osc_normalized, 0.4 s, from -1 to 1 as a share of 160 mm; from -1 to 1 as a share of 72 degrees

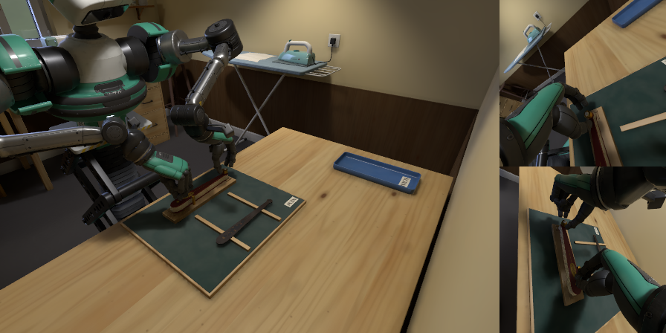R 470 -63 71, 0 0 -100, 64 77 0, 0, tips 15 41 124, 24 50 125, 7 50 126, -10 41 60, -22 40 55. L 471 109 71, 1 2 -100, 14 -99 -2, 28, tips 15 -25 124, 24 -69 125, 6 -69 125, -10 -40 66, -22 -39 60. Base. Camera 981 -398 508, -54 66 -52, 78 63 -1

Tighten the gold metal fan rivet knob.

[0.000, 0.000, 0.000, 0.000, 0.000, 0.000, 1.00, 0.000, 0.000, 0.000, 0.000, 0.000, 0.000, 0.000, 0.000, 0.000, 0.000, 0.000, 0.000, 0.000, 0.000, 0.000, 0.003, -0.008, -0.014, 0.000, 0.000, 0.000, 0.41, 0.000, 0.000, 0.000, 0.000, 0.000, 0.000, 0.000, 0.000, 0.000, 0.000, 0.000, 0.000, 0.000, 0.000, 0.000, 0.000, 0.000, 0.000]
